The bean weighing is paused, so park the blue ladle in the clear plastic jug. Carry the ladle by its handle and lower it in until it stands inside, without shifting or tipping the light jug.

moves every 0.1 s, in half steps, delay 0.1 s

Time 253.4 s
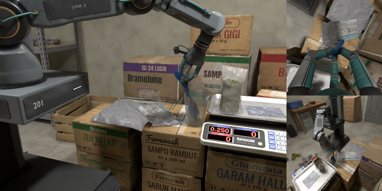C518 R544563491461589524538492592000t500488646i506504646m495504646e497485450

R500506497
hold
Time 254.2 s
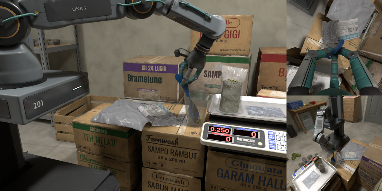C518 R544564490461589524538492592000t500488646i506504646m495504646e497486450

hold
hold
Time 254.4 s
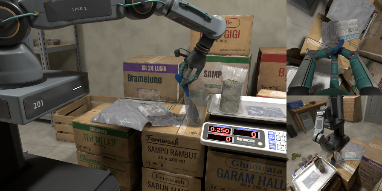C518 R544564490461589524538492592000t500488646i506504646m495504646e497486450

hold
hold
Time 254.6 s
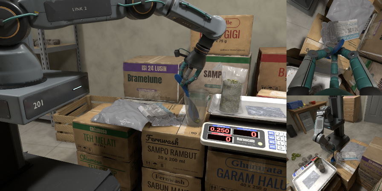C518 R544564491461589524538491592000t500488646i506504646m495504646e497486450

hold
Rt500512493i486491490m515491489
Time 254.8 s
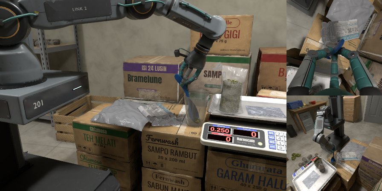C518 R544564491461589524538491592000t500488646i506504646m495504646e497486450

Rt500503499i496498498m504498498
Rt500498500i501501500m499501500
Rt500497500i503502500m497502500
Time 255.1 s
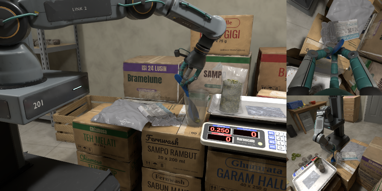C518 R544564491461589524538491592003t500487647i507504646m494504647e497486450

Rt500494500i506503500m493504500
Rt500492499i508504500m491504500
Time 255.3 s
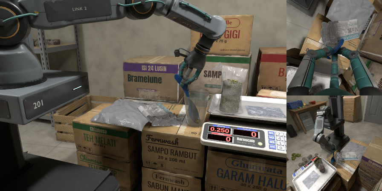C518 R544564491461589524538491592007t500485647i508506646m493505647e497486450

Rt500495500
Rt500499500i505502501m495502500
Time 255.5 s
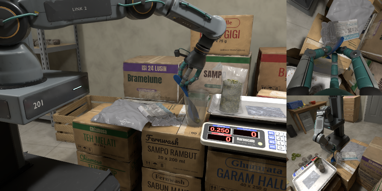C518 R544564491461589524538491592017t500480646i513508646m487508646e497486450

R499492498t500495500i509505501m491505500
R497476497t500483500i517510500m482510500
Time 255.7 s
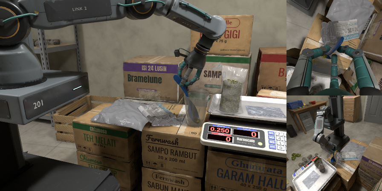C518 R544564491461589524538491592022t500479647i516509646m485509646e497486450

R495456494i516509500m484509500
R494434490
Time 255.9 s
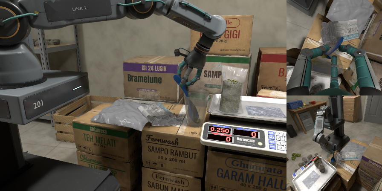C518 R544562490461589524538491592043t500469647i525515647m475515647e497483450

R490416488
R484398485
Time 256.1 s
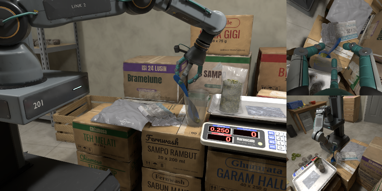C518 R543557490461589524538491592058t500463647i532518647m468518647e496477449

R474390480
R465394475
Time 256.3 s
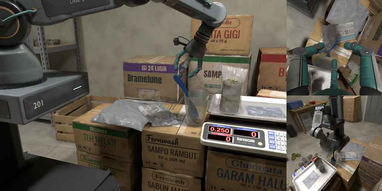C518 R542548488461589524538491592059t500462647i533519647m468519647e494469448

R457408471
R456428474
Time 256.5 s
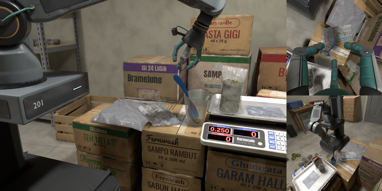C518 R539539486461589525538491592059t500462647i533519647m468519647e491459446

R462448477
R475470487
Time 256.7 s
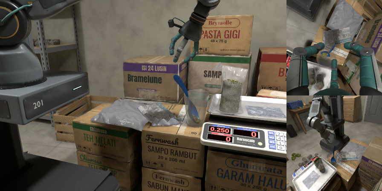C518 R535533484461589525538491592059t500462647i533519647m468519647e488452445

hold
hold
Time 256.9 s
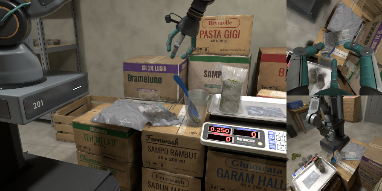C518 R533531483461589524538491592059t500462647i533519647m468519647e487450444

hold
hold
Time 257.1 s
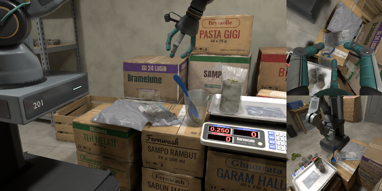C518 R533531483461589524538491592059t500462647i533519647m468519647e487450444

hold
hold
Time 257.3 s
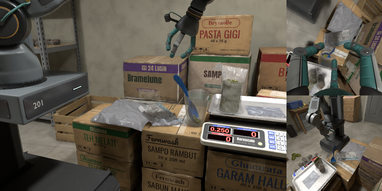C518 R533531483461589524538491592059t500462647i533519647m468519647e487450444

hold
hold
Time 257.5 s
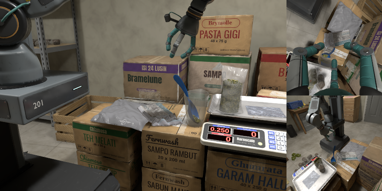C518 R533531483461589524538491592059t500462647i533519647m468519647e487450444

hold
hold
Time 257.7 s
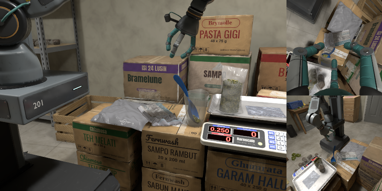C518 R533531483461589524538491592059t500462647i533519647m468519647e487450444

done
